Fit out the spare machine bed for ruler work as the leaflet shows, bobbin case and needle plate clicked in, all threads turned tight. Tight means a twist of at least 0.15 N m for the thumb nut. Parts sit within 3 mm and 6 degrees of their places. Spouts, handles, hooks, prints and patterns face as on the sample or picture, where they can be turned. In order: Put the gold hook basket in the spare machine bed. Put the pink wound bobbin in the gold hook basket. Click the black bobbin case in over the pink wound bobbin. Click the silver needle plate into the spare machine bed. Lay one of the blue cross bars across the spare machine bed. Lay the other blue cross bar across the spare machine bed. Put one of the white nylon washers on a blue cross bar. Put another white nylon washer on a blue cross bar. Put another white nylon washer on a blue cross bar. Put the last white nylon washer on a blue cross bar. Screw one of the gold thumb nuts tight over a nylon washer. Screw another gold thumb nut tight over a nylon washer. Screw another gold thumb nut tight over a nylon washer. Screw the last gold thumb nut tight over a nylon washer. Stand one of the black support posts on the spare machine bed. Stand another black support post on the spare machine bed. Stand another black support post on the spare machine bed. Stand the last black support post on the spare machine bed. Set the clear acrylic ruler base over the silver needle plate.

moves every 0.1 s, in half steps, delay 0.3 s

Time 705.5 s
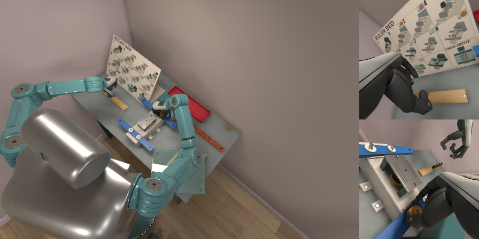C563 R490752381501600500407500536023t514518625i515570625m506543574e530719309 L425739410500600500481500402021t517478606i517428607m506457574e348693367

Rt499499500
Rt499498500
hold
R512500503
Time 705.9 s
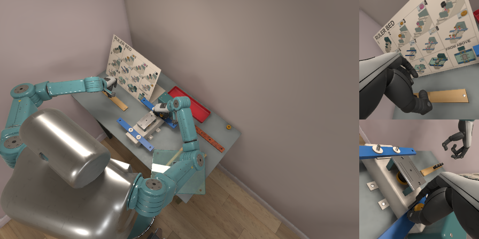C563 R493752378500600500407500536017t516525624i515570625m506543574e532720306 L424739410500600500481500402021t517478606i517428607m506457574e348693367

R531498512498500501500
R539498523
R532500536
R514500537
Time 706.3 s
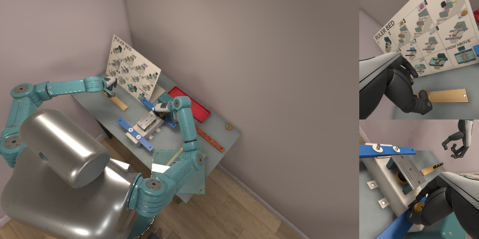C563 R496752379500600500407500536019t515523624i515571625m506543574e532719307 L424739410500600500481500402021t517478606i517428607m506457574e348693367

R490502527i500490499
R468500511
R454500494i500499500
R457500479
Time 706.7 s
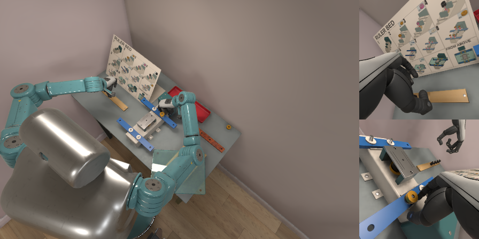C563 R498752386499600499407500536019t515523624i515571625m506543574e530716312 L425739410500600500481500402021t517478606i517428607m506457574e348693367

R471500467
R487502462t504506500
R508502470t505510499
R531500488t503509499
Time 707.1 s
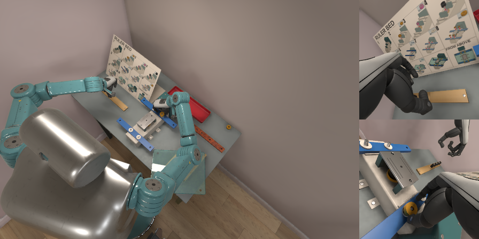C563 R491752383500600500407500536026t512515625i515570625m506543574e529719310 L425739410500600500481500402021t517478606i517428607m506457574e348693367

R546500506t501502500
R544500523t499499500
R532502534
R516502535i500492499
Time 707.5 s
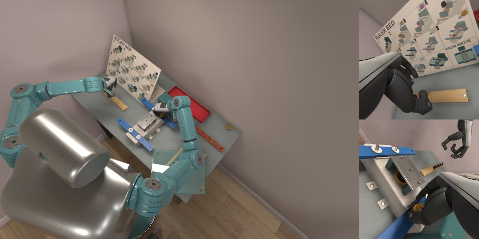C563 R495752380499600500407500536017t516526624i515572626m506543574e532719307 L424739410500600500481500402021t517478606i517428607m506457574e348693367

R490502527i501490499
R467500512
R452498495i500499500
R457500479
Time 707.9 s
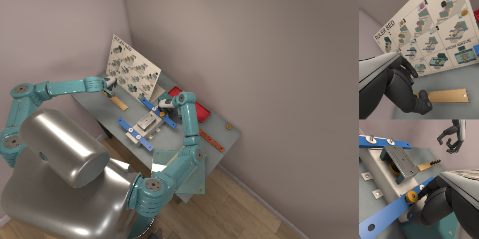C563 R499752386499600499407500536018t515524624i515572625m506543574e531716311 L425739410500600500481500402021t517478606i517428607m506457574e348693367

R471500467i499501500
R487502462
R508502470t506510500
R531502488t503509499
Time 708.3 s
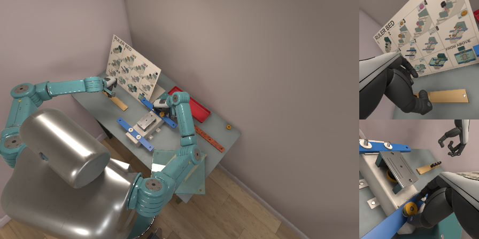C563 R492752384500600500407500536025t511516624i516569625m506543574e528718311 L425739410500600500481500402021t517478606i517428607m506457574e348693367

R548502505t501503500
R543500521t499499500
R532500534i500498500
R514500537i500492499
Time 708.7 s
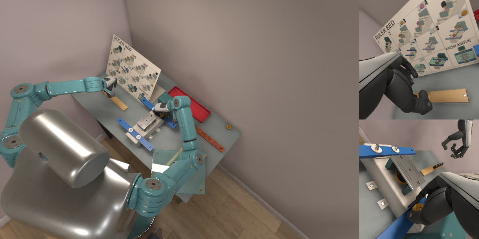C563 R495752380499600500407500536017t516526624i515572626m506543574e532719307 L424739410500600500481500402021t517478606i517428607m506457574e348693367

R492500530i501489499
R468500514
R454500494i500499500
R457500479
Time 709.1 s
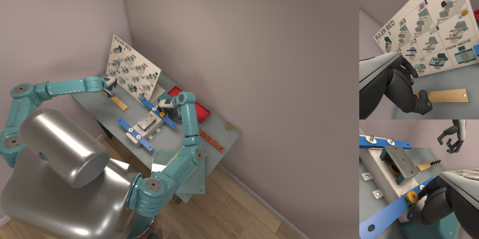C563 R499752386499600499407500536019t515524624i515572625m506543574e531716311 L424739410500600500481500402021t517478606i517428607m506457574e348693367

R471500467
R487502462t505505500
R507502465t511508500i500501500
R526500481t512510500
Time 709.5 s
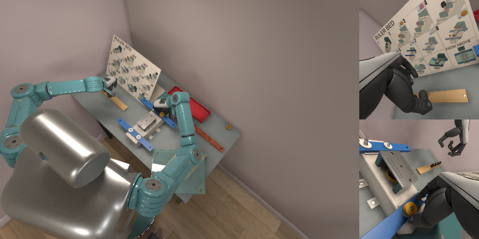C563 R492752384500600500407500536023t508518624i515569625m506543574e528718311 L425739410500600500481500402021t517478606i517428607m506457574e348693367

R545500504t505505499
R544502522t500501500
R532500534t497498500
R517500540i499494499
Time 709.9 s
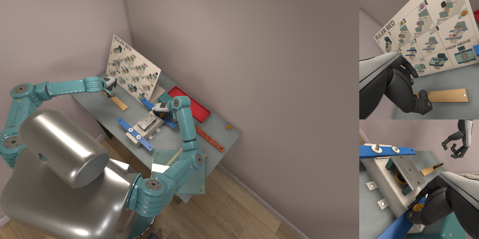C563 R494752379500600500407500536017t517525624i516570625m506543574e531720307 L424739410500600500481500402021t517478606i517428607m506457574e348693367

R495502534i498489499
R469502512i499491499
R454498494i500498500
R457500479i500501500
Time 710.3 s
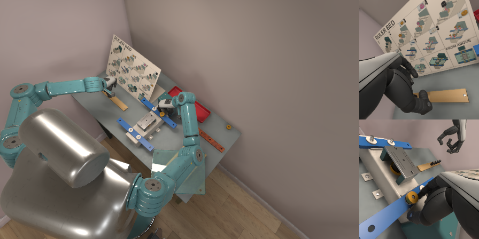C563 R499752386499600499407500536019t516524624i516573625m506543574e531716311 L424739410500600500481500402021t517478606i517428607m506457574e348693367

R471500467
R490502470t505505500
R516500491t509509500
R526500508t508510499
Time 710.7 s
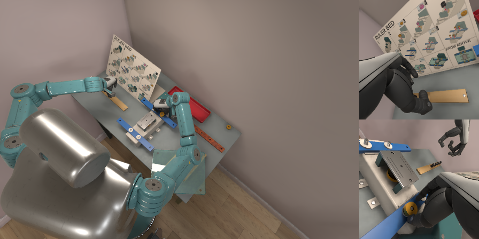C563 R492752384500600500407500536024t509517624i515570625m506543574e528718311 L425739410500600500481500402021t517478606i517428607m506457574e348693367

R520500510t504507499
Rt501503500
Rt499499500
Rt498498500
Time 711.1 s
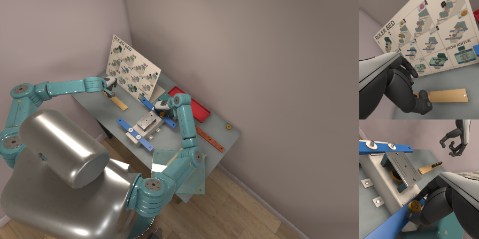C563 R494752383500600500407500536017t517525624i515570625m506543574e530718309 L424739410500600500481500402021t517478606i517428607m506457574e348693367

Rt498501500i500498500
Rt498504500i500495500
R500502497
Rt499499500i500495500
Rt501505499i501494499
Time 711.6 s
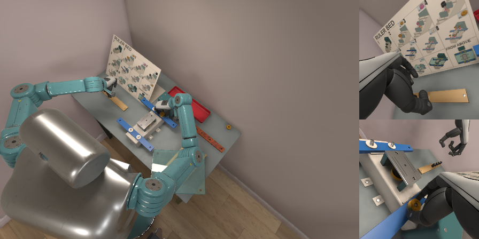C563 R495752383500600500407500536016t516525624i515569625m506543574e530718309 L424739410500600500481500402021t517478606i517428607m506457574e348693367

Rt502517495i503483494m500500498
Rt503529490i504473489m501500497
Rt503531488i505470487
R500500500502506499500m500500497
R500500500502518499500m500500497
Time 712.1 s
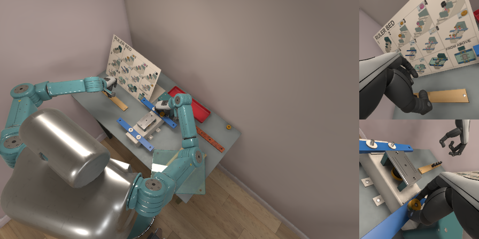C563 R495752383500600500407500536012t515528624i516566625m506543573e530718309 L424739410500600500481500402021t517478606i517428607m506457574e348693367

R500500500500528500500m500500497
R500500500500532500500m500500497
R500500500500532500500
R501500502500532500500t506529488m500500497
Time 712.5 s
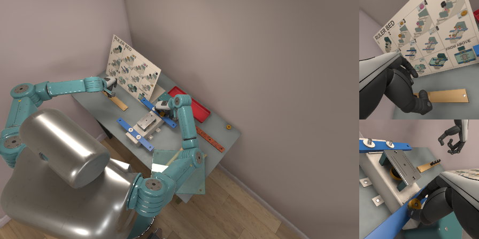C563 R495752383500600500409500541010t515529624i515565625m506544569e531719308 L424739410500600500481500402021t517478606i517428607m506457574e348693367

R501500502500532500500
R501498502501532502500m500500497
R501498502501528502500
R501500502502520499500t510529488m500501498
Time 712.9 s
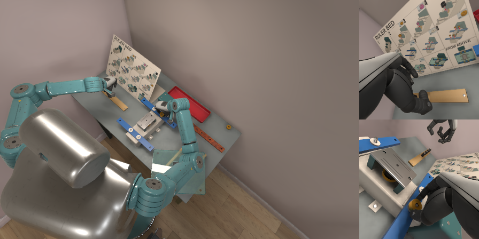C563 R494752382500600500421500561009t511529623i515565625m507544566e532722304 L424739410500600500481500402021t517478606i517428607m506457574e348693367

R503500500502514499500e505500494
R503498500500512500500t512530488i505472488
R503498500500512500500
R501500502500510500500
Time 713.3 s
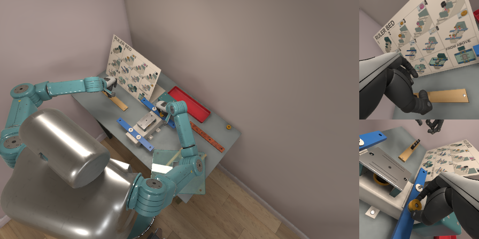C563 R494752382500600500434500575009t510529623i515564625m507544563e532725301 L424739410500600500481500402021t517478606i517428607m506457574e348693367

R501500502500510500500
R500500500500512500500t513530488
R500500500500512500500
R500498500500512500500
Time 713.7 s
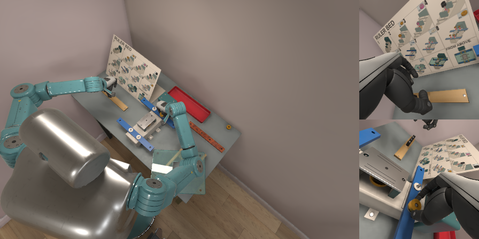C563 R494752383500600500440499580009t510530623i517564625m507545563e532725299 L424739410500600500481500402021t517478606i517428607m506457574e348693367

R502498499499512498500t514530488
R501500502499512498500
R500500500500516500500t515530488
R502498499500524500500
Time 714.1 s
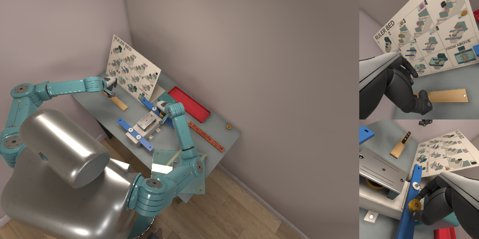C563 R494752383500600500447499585009t510530623i517564625m507545563e531726299 L424739410500600500481500402021t517478606i517428607m506457574e348693367

R500500500500526500500t516531487
R500500500500520500500
R500498500500514500500
R500500500500500500500
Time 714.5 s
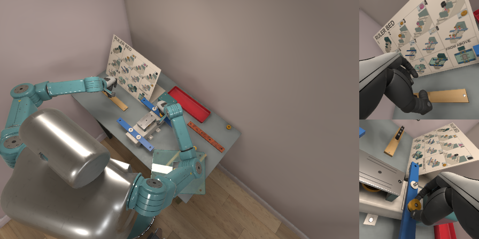C563 R495752383500600500456500590009t510530623i517564625m507545563e531727298 L424739410500600500481500402021t517478606i517428607m506457574e348693367

Rt517531487i503473488
hold
hold
Ri505475490
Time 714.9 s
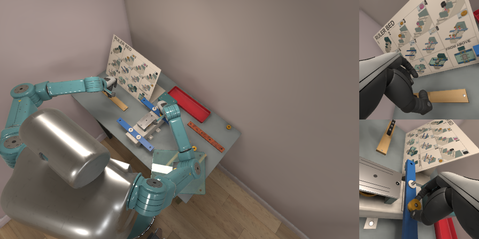C563 R495752383500600500464500593009t511529623i518564625m507545563e530728298 L424739410500600500481500402021t517478606i517428607m506457574e348693367

Rt512530488
Rt506515496i501488496
Rt496499500i491500499
Rt496499500i491501500
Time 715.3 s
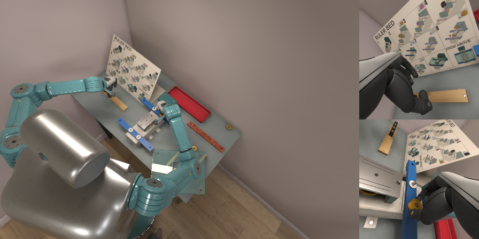C563 R495752383500600501462500593010t517529624i522564625m507545563e530727298 L425739410500600500481500402021t517478606i517428607m506457574e348693367

Rt499498500i496501500
Rt501498500i499501500
Rt501497499i499503499
Rt501491500i499509500m500499505
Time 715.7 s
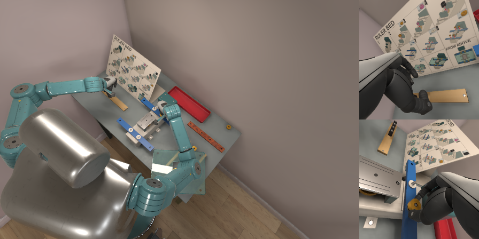C563 R494752383500600500463499593013t514527624i517566625m507545563e530728298 L424739410500600500481500402021t517478606i517428607m506457574e348693367

Rt500493500i499509500m500499506
Ri500505500m500500506
Rt500499500i500501500m500500506
R500490500m500500506
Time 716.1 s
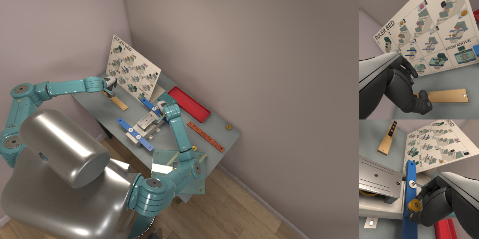C563 R494752383500600500463499593019t515523624i515570625m507544564e530728298 L424739410500600500481500402021t517478606i517428607m506457574e348693367

R500472500
R513464491500500497500
R531468478501500494500
R556482464504502492500
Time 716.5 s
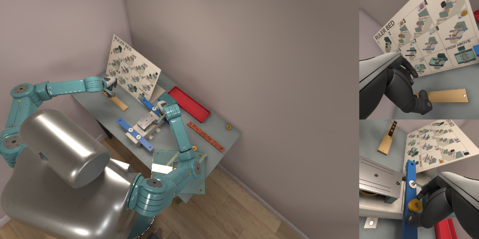C563 R494751383500600500463500593025t515518624i515575625m507543573e530727298 L424739410500600500481500402021t517478606i517428607m506457574e348693367

R580498456505502489500
R597512456503502488500
R603518462503502488500
R605522470503502488500
